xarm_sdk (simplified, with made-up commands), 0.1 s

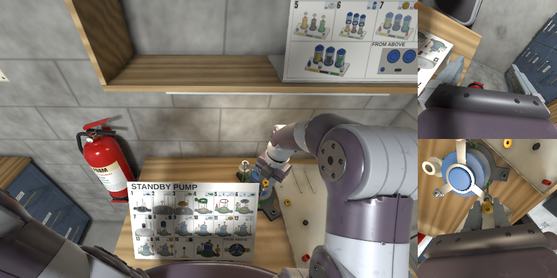R 391 -197 205, 1 1 -100, -70 -72 -1, 26. L 136 387 178, 0 -1 -100, -30 95 -1, 94. Base. Camera 23 2 769, 72 1 -69, 1 -100 0
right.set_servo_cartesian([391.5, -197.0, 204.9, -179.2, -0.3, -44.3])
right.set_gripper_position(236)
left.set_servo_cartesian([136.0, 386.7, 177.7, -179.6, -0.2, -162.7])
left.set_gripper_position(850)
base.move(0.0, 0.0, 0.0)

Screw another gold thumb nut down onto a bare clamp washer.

right.set_servo_cartesian([391.9, -197.6, 202.4, -179.2, -0.4, -44.3])
right.set_gripper_position(3)
left.set_servo_cartesian([135.9, 386.9, 177.7, -179.6, -0.1, -162.7])
base.move(-0.1, 0.1, 0.0)
